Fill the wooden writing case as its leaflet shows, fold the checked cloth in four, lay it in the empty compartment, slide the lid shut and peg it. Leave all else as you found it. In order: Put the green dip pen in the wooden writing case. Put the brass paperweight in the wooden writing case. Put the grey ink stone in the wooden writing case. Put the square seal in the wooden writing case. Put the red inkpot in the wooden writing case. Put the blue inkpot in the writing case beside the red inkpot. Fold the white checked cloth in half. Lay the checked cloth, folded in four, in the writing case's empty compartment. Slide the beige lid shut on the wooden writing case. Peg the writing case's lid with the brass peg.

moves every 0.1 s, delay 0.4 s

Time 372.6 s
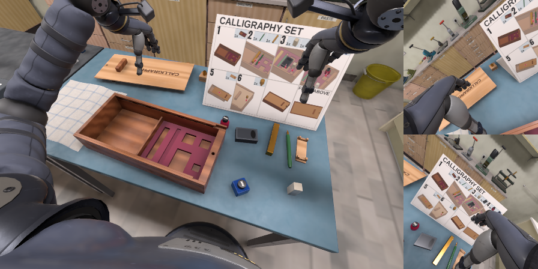C555 R558564331500600500529500596096t515488623i521606624m504606625r487607622l472604602e620537271 L459578373500600500472500404096t515512623i521394624m504394625r487393622l472396602e397575313 E516556

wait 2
Ri501500500r500489501l500498501
Ri502500500m501500500r500458494l502476507
Rm502500500r502436467l506446496
Rm502500500r503448447l507439468
Ri501500500r502476456l504462454
Rl502488463
Rl500500483
Rt500501500i500499500m500499500r500501495l501500494
R501504499500496500500t500509501i500488501m500491500
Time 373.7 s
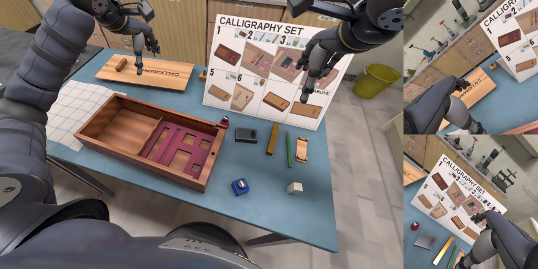C555 R558564331500600500529500596096t515488623i523606624m506606625r489543592l477551598e620537271 L459578373500600500472500404096t515512623i521394624m504394625r487393622l472396602e397575313 E516556

R504511498500489500500t500511501i500485501m500488500
R507519497500481500500t500515501i500487500m500488500
R509524495500474500500t500512500i500489500m500488500
R509527494500471500500t500513500i500488500m500488500
R509528495500470501500t500513500i500487500m500488500
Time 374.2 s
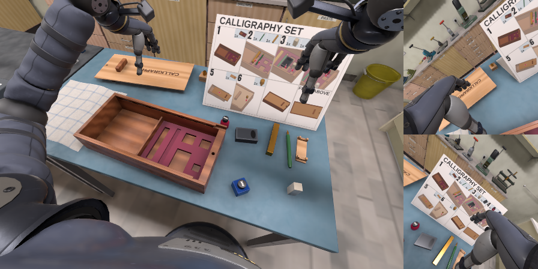C555 R558564331500600500526500596096t515490624i524602625m506604625r490540567l479539560e621538270 L459578373500600500472500404096t515512623i521394624m504394625r487393622l472396602e397575313 E516556

R509529495500470501500t500513500i500488500m500488500
R509529495501471500500t500511500i500488500m500488500
R509529495501471500500t500509500i500489500m500488500e507513481
R510529496500470500500t500509500i500495500m500489500e506511484
R510528495500470500500t500504500i500496500m500495500
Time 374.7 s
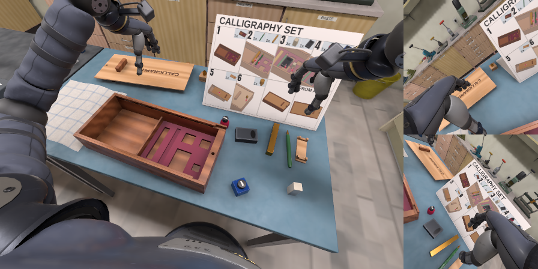C555 R563579329500600499475500597052t515513624i524578625m506582625r490540566l479539559e631552255 L459578373500600500472500404096t515512623i521394624m504394625r487393622l472396602e397575313 E516556

R509528495500470500500t500503500m500496500
R509529495500470500500i500499500m500499500
R509529495500470500500t500508498i500496499m500495498r500500498l500500499
R508527496501472500500t500501500i500499500m500499500r500500499l500501500
R507526496501475500500t500506499i500497499m500497499l500500499
